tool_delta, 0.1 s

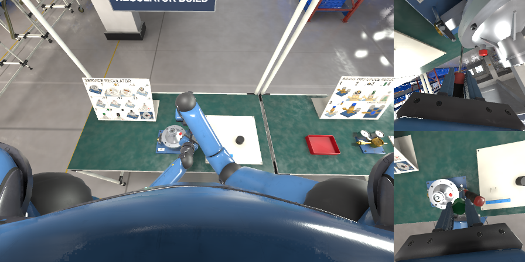R -49 666 385, -4 98 20, 100 3 3, 29. L -33 792 388, 9 47 88, -77 -52 36, 25. Base. Camera 942, 0 89 45, 100 0 0

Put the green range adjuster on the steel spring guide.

R504450517500492471471 L500500500500500500475 B500500500
